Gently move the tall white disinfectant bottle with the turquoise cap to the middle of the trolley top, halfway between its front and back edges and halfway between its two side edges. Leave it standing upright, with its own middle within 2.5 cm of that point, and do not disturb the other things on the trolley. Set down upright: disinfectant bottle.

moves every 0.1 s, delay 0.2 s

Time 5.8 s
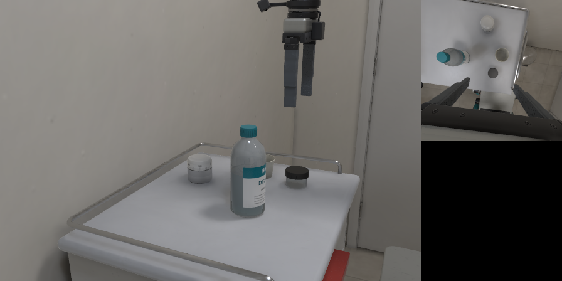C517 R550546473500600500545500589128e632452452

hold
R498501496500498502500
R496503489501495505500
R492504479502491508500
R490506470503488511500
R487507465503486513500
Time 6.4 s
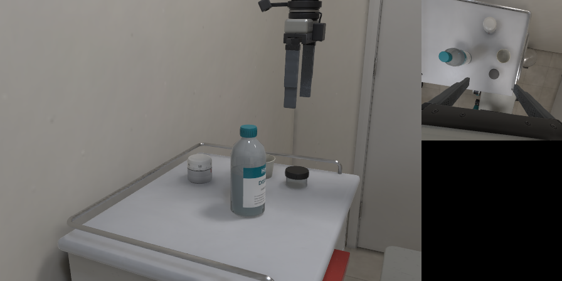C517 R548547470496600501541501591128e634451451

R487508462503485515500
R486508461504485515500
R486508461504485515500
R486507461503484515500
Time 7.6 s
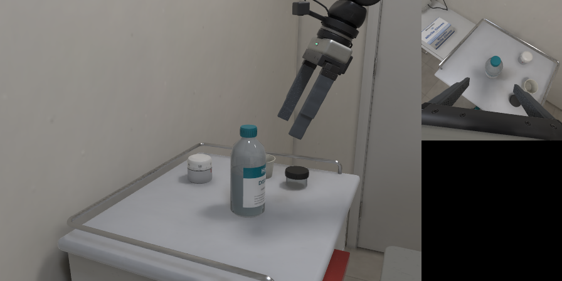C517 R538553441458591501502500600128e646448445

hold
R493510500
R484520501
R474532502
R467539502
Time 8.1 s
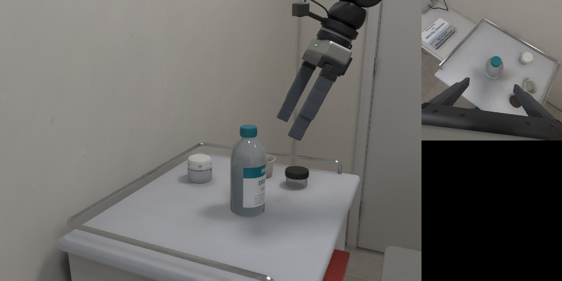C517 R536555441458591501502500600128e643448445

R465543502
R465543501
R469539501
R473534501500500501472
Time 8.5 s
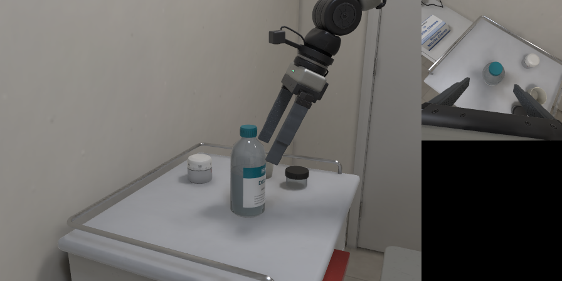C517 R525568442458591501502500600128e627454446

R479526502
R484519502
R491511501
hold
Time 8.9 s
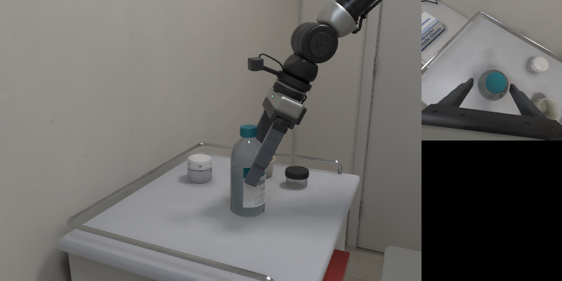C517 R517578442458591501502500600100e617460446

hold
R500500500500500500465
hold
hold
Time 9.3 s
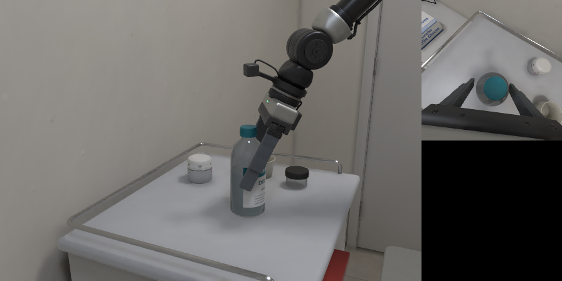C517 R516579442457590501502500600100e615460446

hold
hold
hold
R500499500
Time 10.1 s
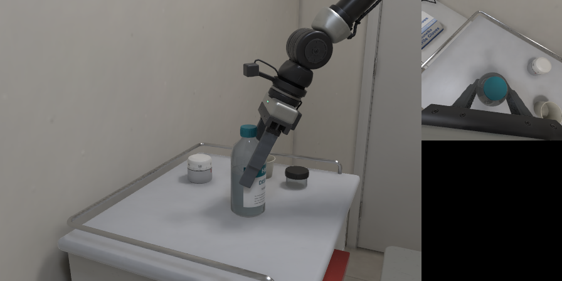C517 R516578442458591501502500600068e616460446

R500481500
hold
R500495500
hold
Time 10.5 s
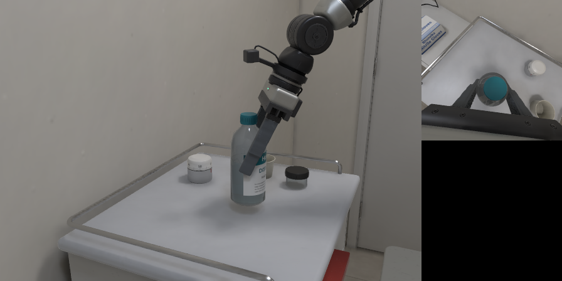C517 R516572442458591501502500600068e619458446

hold
hold
R496499506
R491499513
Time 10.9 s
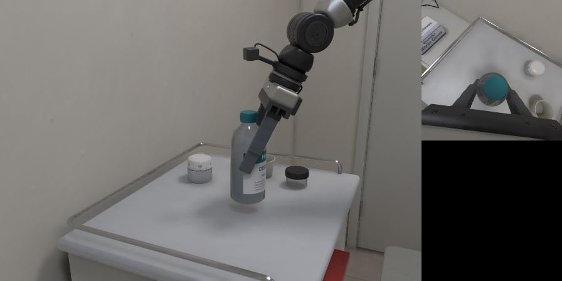C517 R516572442458591501502500600068e619458446

R485501522
R482504526
R481508527
R483511525
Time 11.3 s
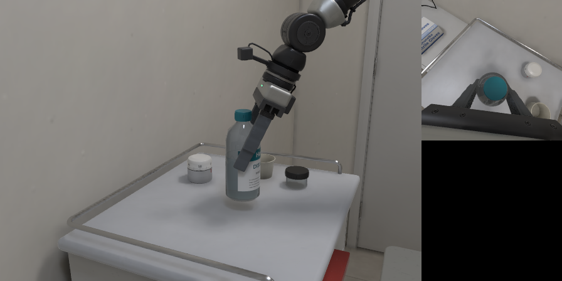C517 R513572447458591501502500600068e617459448

R488513518
R493514511
R497512505
R499510502
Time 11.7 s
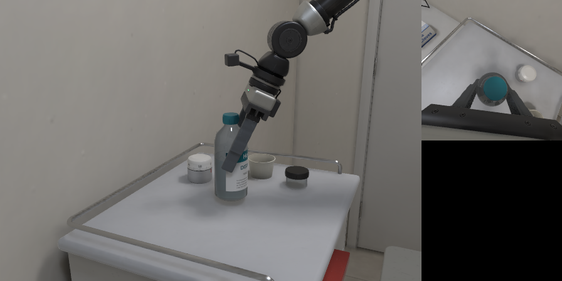C517 R507577455458591500502500600068e611464453

hold
hold
hold
R500502500500500500534
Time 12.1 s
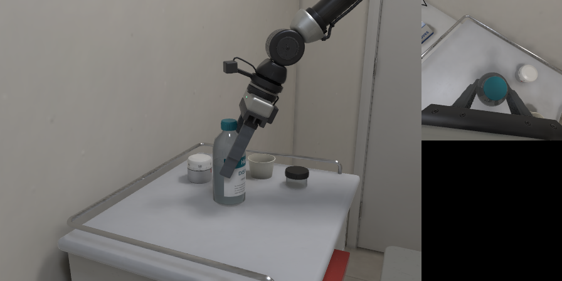C517 R507579456457590501502500600068e610465453

hold
hold
hold
R501498500500500500525
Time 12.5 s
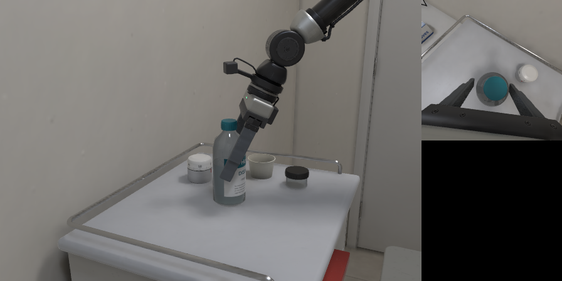C517 R507580456457590501502500600102e610465453

R506492500
R513482500
R523470499
R531462499
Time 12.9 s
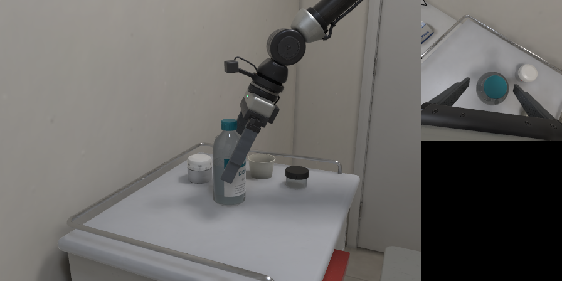C517 R509578456457590501502500600127e612464453

R536455499
R538452500
R538451500
R537452500
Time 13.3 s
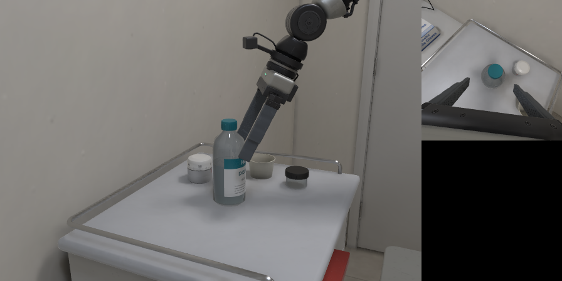C517 R520564455457590501502500600127e626455452

R533457500
R527465500
R518478500
hold
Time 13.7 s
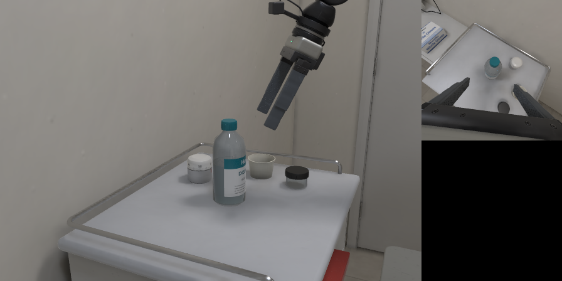C517 R530550455457590501502500600127e639450450

hold
hold
hold
hold
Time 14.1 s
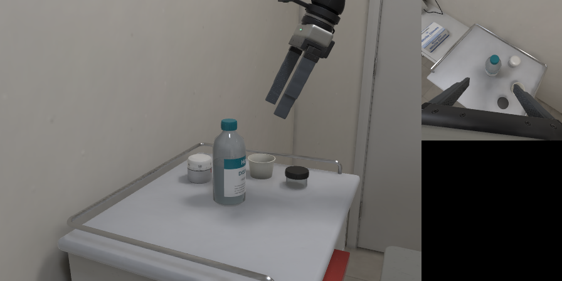C517 R533546455457590501502500600127e645448448

hold
hold
hold
hold
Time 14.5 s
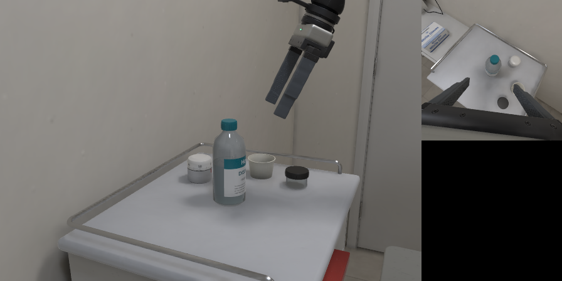C517 R533546455457590501502500600127e644448448

hold
hold
hold
hold
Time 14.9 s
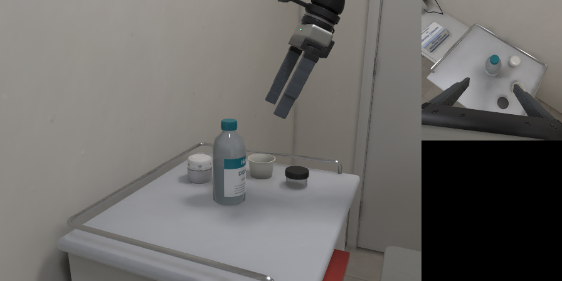C517 R533546455457590501502500600127e644448448

done
